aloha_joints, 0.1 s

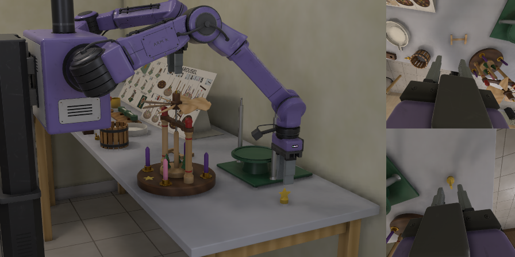R joints 117 3 -9 74 23 -51 7, 585 -319 77, 0 0 -100, -13 -99 0, 34. L joints 114 57 80 100 -34 -121 88, 499 271 313, 0 0 -100, 6 -100 0, 44. Torso joints 755. Base. Camera -245 -1464 591, 41 87 -26, 90 -43 0
[1.982, 1.002, 1.403, 1.751, -0.597, -2.111, 1.530, 0.46, 2.050, 0.049, -0.157, 1.300, 0.409, -0.886, 0.124, 0.36, 0.755, 0.000, 0.000, 0.000]

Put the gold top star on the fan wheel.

[1.982, 1.002, 1.403, 1.752, -0.597, -2.110, 1.530, 0.46, 1.973, 0.054, -0.151, 1.254, 0.405, -0.849, 0.120, 0.36, 0.755, 0.000, 0.000, 0.000]
